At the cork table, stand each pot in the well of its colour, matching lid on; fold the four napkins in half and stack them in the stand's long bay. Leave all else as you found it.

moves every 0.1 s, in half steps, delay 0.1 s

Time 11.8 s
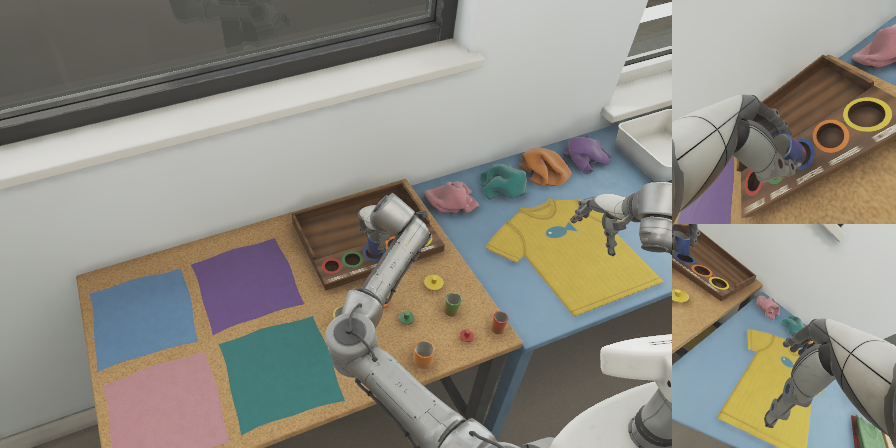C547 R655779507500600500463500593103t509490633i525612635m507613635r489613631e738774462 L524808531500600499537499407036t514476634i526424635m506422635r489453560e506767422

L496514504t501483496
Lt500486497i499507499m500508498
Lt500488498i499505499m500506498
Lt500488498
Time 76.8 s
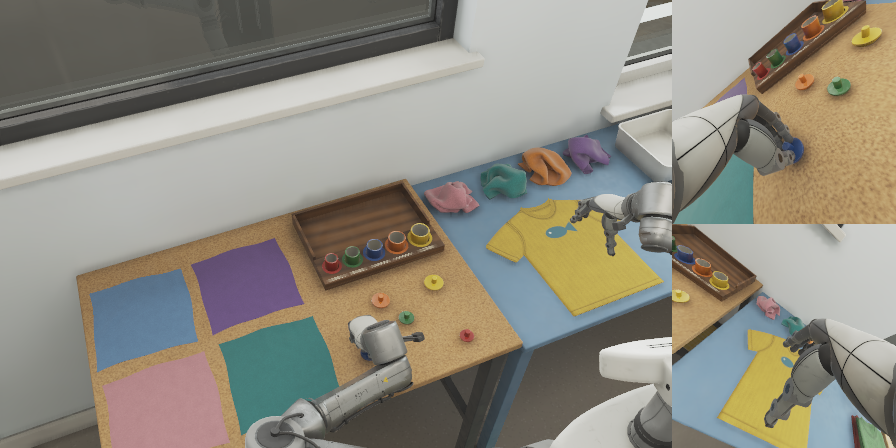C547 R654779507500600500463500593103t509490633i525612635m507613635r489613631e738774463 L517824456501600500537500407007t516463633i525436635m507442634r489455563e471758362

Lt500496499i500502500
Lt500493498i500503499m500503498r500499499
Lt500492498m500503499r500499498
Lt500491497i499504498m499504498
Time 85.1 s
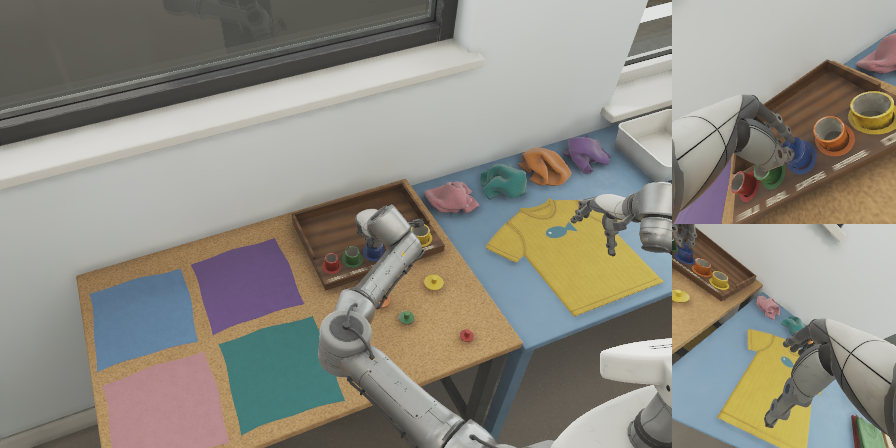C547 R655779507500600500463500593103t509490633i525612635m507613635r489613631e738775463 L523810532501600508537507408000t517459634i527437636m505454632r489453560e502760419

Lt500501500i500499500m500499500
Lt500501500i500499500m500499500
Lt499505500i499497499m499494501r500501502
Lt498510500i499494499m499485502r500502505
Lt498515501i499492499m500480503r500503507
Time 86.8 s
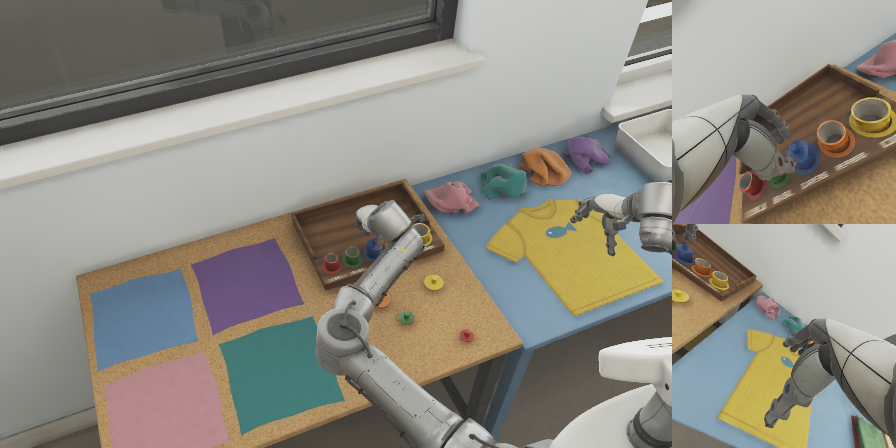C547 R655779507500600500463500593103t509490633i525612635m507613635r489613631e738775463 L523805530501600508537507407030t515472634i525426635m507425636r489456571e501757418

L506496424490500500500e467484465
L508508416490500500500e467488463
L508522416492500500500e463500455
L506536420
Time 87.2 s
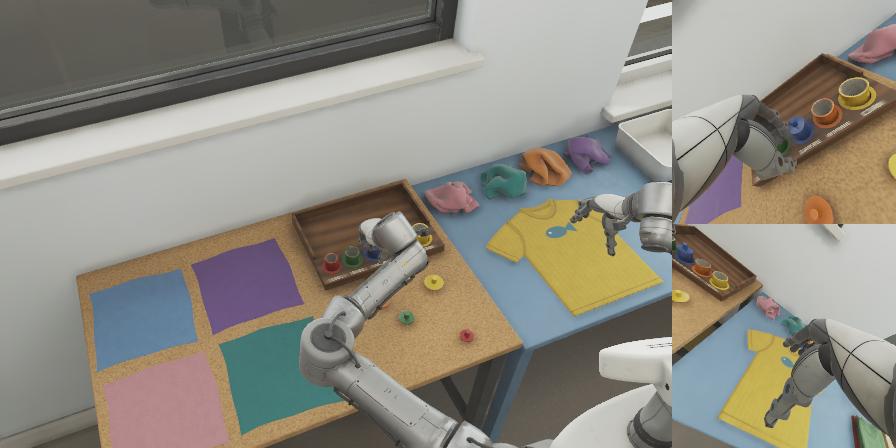C547 R655779507500600500463500593103t509490633i525612635m507613635r489613631e738775463 L525805514499600502537502407030t515472634i525426635m507426635r489456572e493754410

L504542424
L504544432
L505544448
L503542466
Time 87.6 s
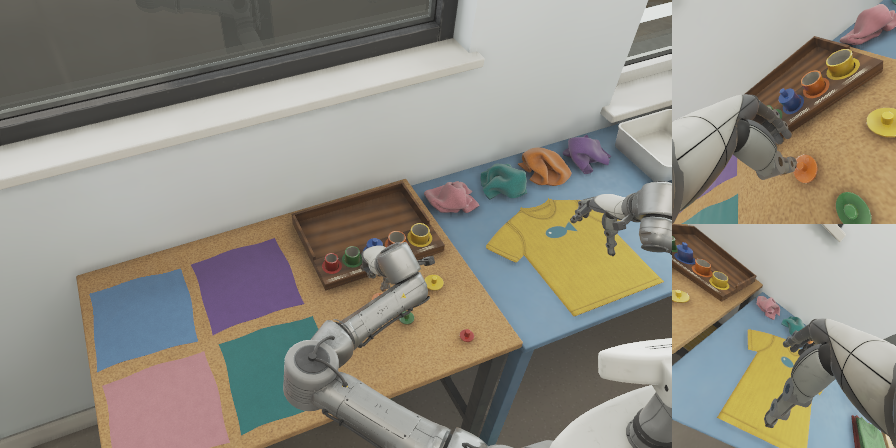C547 R655779507500600500463500593103t509490633i525612635m507613635r489613631e738775463 L526813499499600501537501407030t515472634i525426635m507426635r489456572e486757400

L502534480
L500522488
L500510492
hold
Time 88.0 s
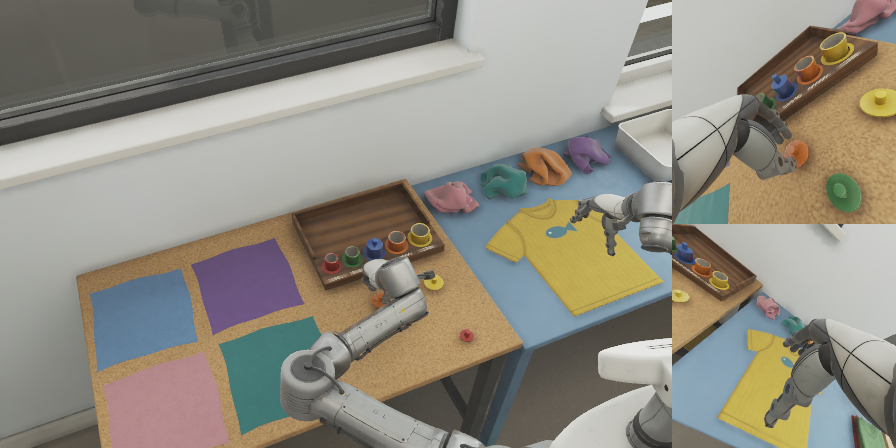C547 R655779507500600500463500593103t509490633i525612635m507613635r489613631e738775463 L526820495500600501537501407030t515472634i525426635m507426635r489456572e484762397

hold
hold
L500502498t500497500i500503500m500503500
L500504500t500495499i500503499m500502499r500500499
L500506500t500499500i500501500m500501500
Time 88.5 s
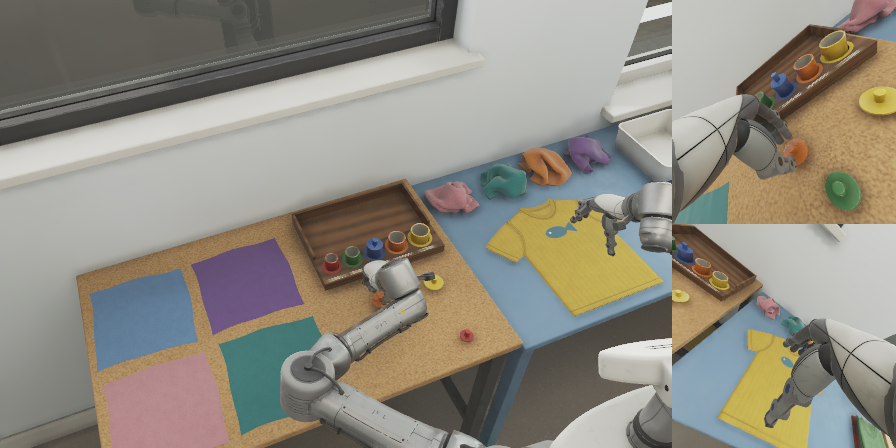C547 R655779507500600500463500593103t509490633i525612635m507613635r489613631e738775463 L526821495500600500537500407027t515471634i525428635m507428635r489456572e484762397

L502510498t500498500i500501500m500501500
L502512498t501490498i500505499m500505499r500500498
L500510498t500499500i500501500m500501500r500500501
L500508498500500500500t499503501
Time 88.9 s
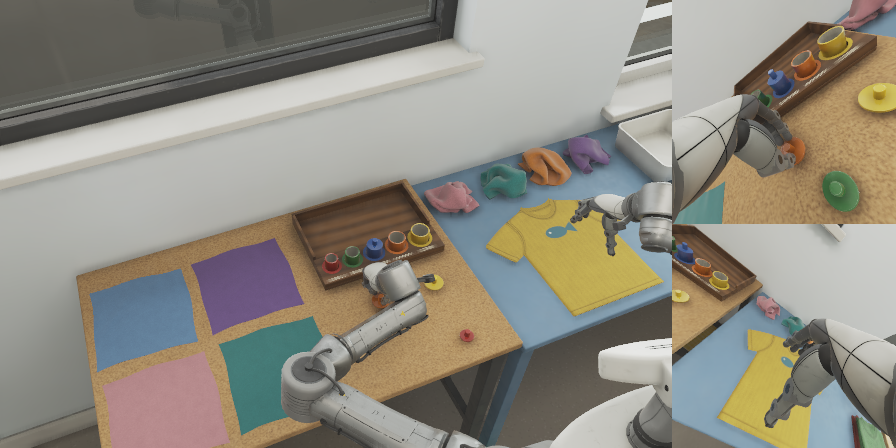C547 R655779507500600500463500593103t509490633i525612635m507613635r489613631e738775463 L526823495500600500537500407017t516464633i525432635m507431634r489456570e484764397

hold
L500500500
hold
L500498498
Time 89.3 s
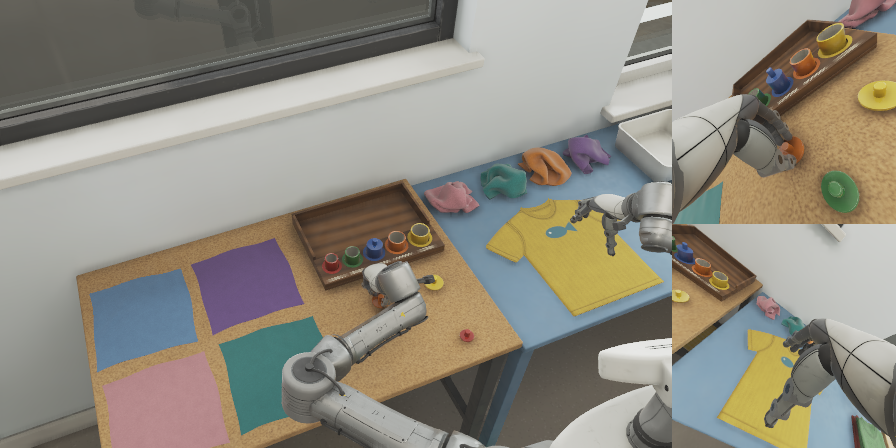C547 R655779507500600500463500593103t509490633i525612635m507613635r489613631e738775463 L526824495500600500537500407024t515469635i525430635m507429635r489456572e484764398

hold
Lt501497500i500501500m500501500
Lt501494500i500504500m500504500
Lt501494500
Lt501495500i500505500m500504500
Lt501495500i500505500m500504500
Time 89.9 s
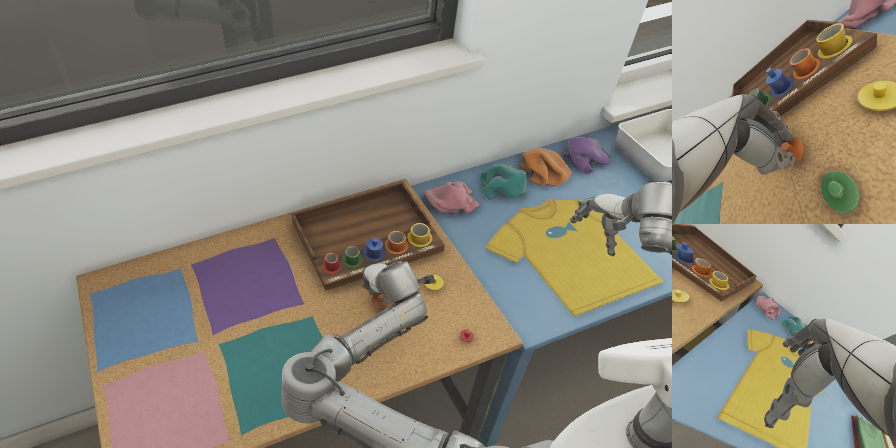C547 R655779507500600500463500593103t509490633i525612635m507613635r489613631e738775463 L526824495500600500537500407016t516465635i525433635m507432635r489456572e484764398

L500500498t501495500i500505500m500504500
Lt500499500i500505500m500505500e502494504
Li500500499m500505500
Lt501496499i500502499m500501500
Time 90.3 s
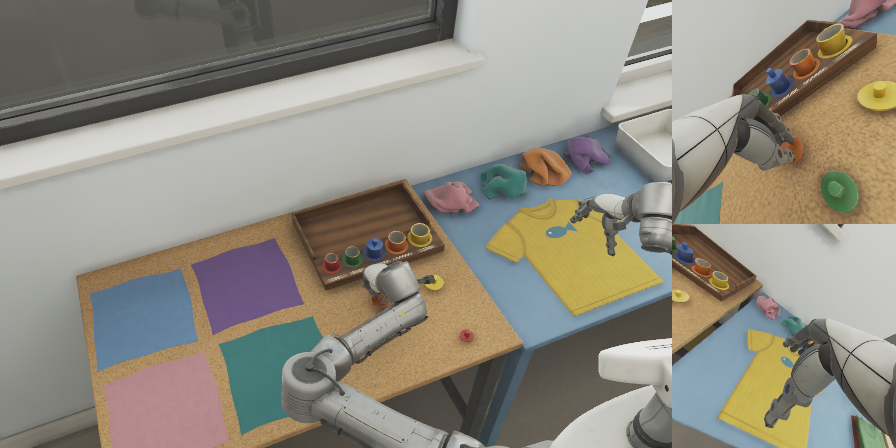C547 R655779507500600500463500593103t509490633i525612635m507613635r489613631e738775463 L526824495500600500537500407008t517461635i526437636m507437635r489456572e484764398

Lt501489497i499503499m500501499r500500498
Lt502484495i499506498m499503497r500500497
Lt502484495i499507498m499506497r500500497
Lt501485495i499508498r500500497
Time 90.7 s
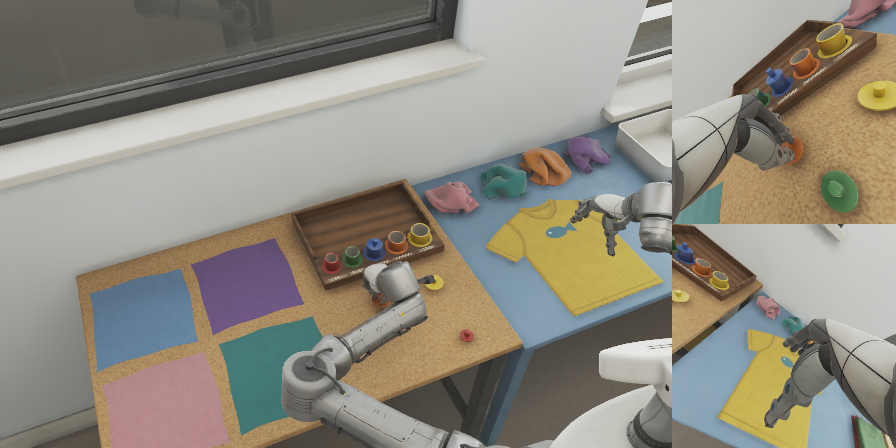C547 R655779507500600500463500593103t509490633i525612635m507613635r489613631e738775463 L526824495500600500537500407006t517460634i526438635m507437635r489456570e484763398

Lt501486495r500500497
Lt501486495i498508497r500500497
Lt501486495r500500497
Lt501486495r500499497
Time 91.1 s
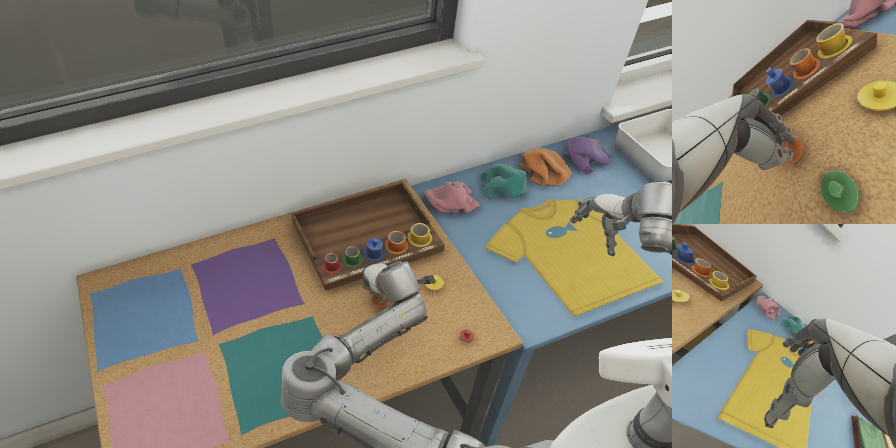C547 R655779507500600500463500593103t509490633i525612635m507613635r489613631e738775463 L526824495500600500537500407004t517459634i526438636m506439635r489456566e484763398

L500498498t501486495r500499497
L500490500t501486495r500499497
L500480502t501487495
L502468504t501487495r500499498
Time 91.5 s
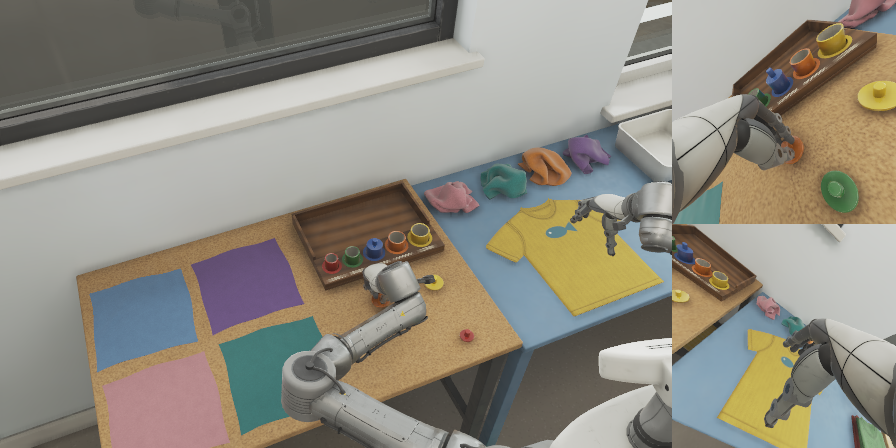C547 R655779507500600500463500593103t509490633i525612635m507613635r489613631e738775463 L526824495500600500537500407004t517458634i526438635m506439635r489455562e484763398

L504458508t501487495
L506450520t500487495r500499499
L511448534t500487495
L515454552498500500500t500487496
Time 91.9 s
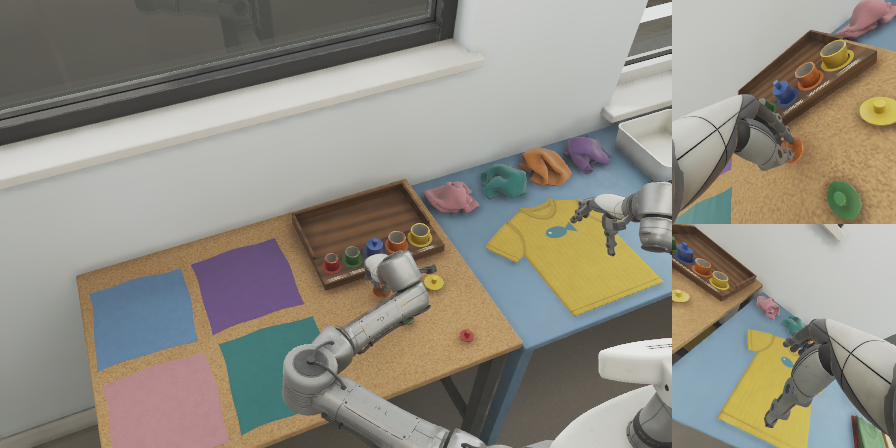C547 R655779507500600500463500593103t509490633i525612635m507613635r489613631e738775463 L527816498500600500537500407004t517459634i526438635m506439635r489454560e485759400

L520460566t500487496
L522464570t500486496
L522466570t500486495e551484559
L520470570t500486495e553484555
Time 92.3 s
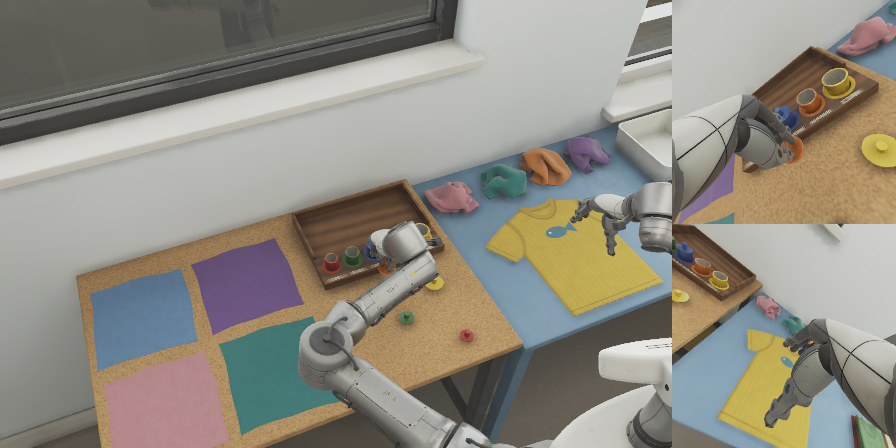C547 R655779507500600500463500593103t509490633i525612635m507613635r489613631e738775463 L531807512500600499537499407004t517459634i526438635m506439635r489454560e494755411

L520474570t500487495
L520488568t500487495
L520500564t500487495
L515512554t500487495
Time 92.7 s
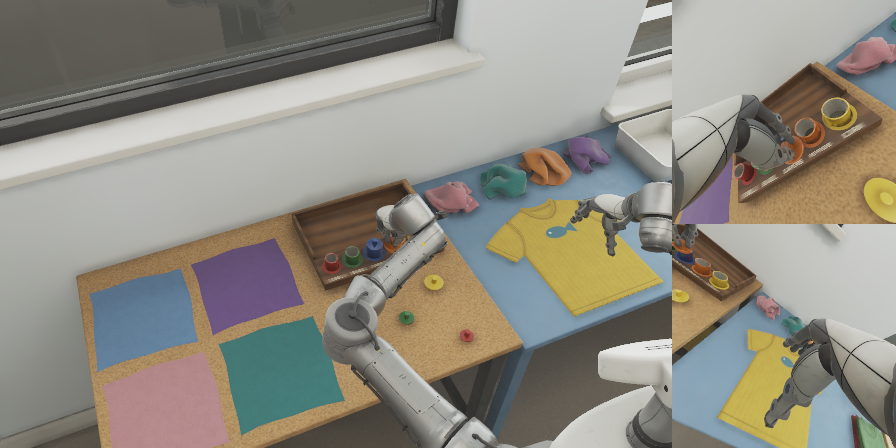C547 R655779507500600500463500593103t509490633i525612635m507613635r489613631e738775463 L536802527500600498537498407004t517459634i526438635m506439635r489454560e506753422

L513512544t500487496
L509508530t500487496
L504506516t500487496
L500502506t500487495
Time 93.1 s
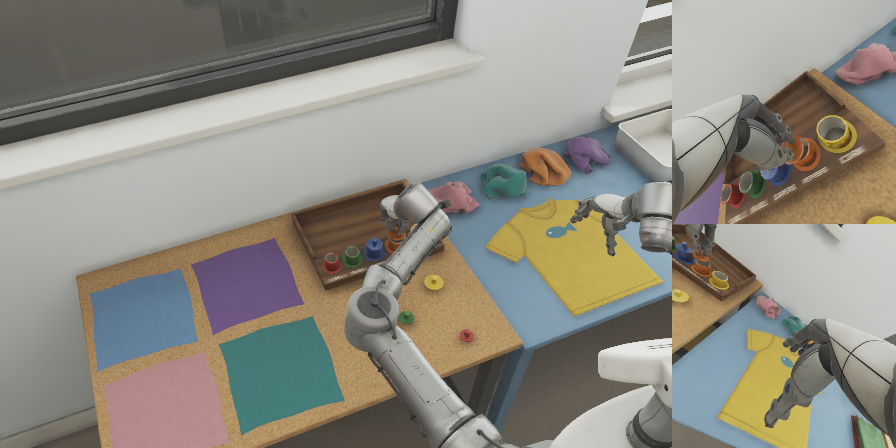C547 R655779507500600500463500593103t509490633i525612635m507613635r489613631e738775463 L539805538500600498537498407004t517459634i526438635m506439635r489454560e517755430

Lt499487495
L500498498t499487495
L500498496502500500500t499487496i498509497
Lt499487496
